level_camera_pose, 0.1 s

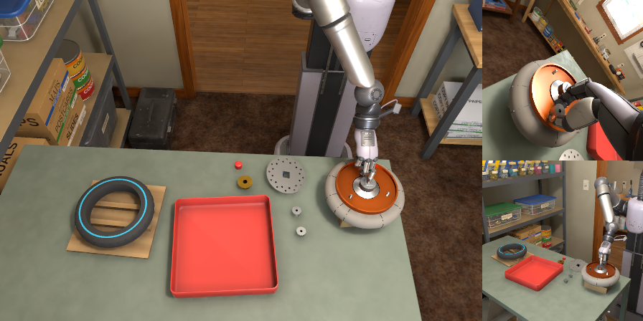R 324 864 600, 1 100 1, -1 1 -100, 16, tips 15 24 104, 20 52 105, 5 54 105, -9 35 49. Base. Camera 984, 0 81 58, 100 0 0
R581716400501600501499501400016t500500500i500500500m500500500r500500500 B500500500

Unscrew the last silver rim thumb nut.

R580716400500600500562500422002t499518494i499493498m500492497r500501499
